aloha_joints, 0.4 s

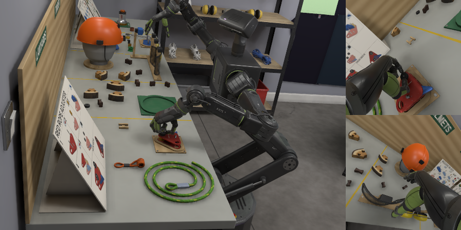R joints 123 67 -74 113 -89 104 -130, 395 -304 1081, 0 1 -100, 100 -9 0, 96, tips 15 -12 123, 21 106 124, 4 106 125, -13 107 122, -28 104 102. L joints 136 100 -118 111 87 -72 5, 395 466 885, 0 -2 -100, -99 12 0, 9, tips 18 -30 106, 18 -64 108, 7 -43 68, -10 -41 61, -22 -40 55. Torso joints 261. Base. Camera 569 1849 1659, -13 -89 -44, -99 9 12
[2.372, 1.753, -2.052, 1.931, 1.516, -1.265, 0.091, 0.10, 0.018, -0.030, 0.106, 0.018, -0.064, 0.108, 0.007, -0.043, 0.068, -0.010, -0.041, 0.061, -0.022, -0.040, 0.055, 2.141, 1.174, -1.292, 1.980, -1.550, 1.809, -2.263, 1.00, 0.015, -0.012, 0.123, 0.021, 0.106, 0.124, 0.004, 0.106, 0.125, -0.013, 0.107, 0.122, -0.028, 0.104, 0.102, 0.261, 0.000, 0.000, 0.000]

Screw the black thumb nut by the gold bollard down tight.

[2.371, 1.756, -2.052, 1.921, 1.530, -1.262, 0.060, 0.00, 0.019, -0.043, 0.100, 0.020, -0.051, 0.102, 0.007, -0.044, 0.066, -0.010, -0.042, 0.059, -0.021, -0.040, 0.054, 2.141, 1.174, -1.292, 1.980, -1.550, 1.809, -2.263, 1.00, 0.015, -0.012, 0.123, 0.021, 0.106, 0.124, 0.004, 0.106, 0.125, -0.013, 0.107, 0.122, -0.028, 0.104, 0.102, 0.261, 0.000, 0.000, 0.000]
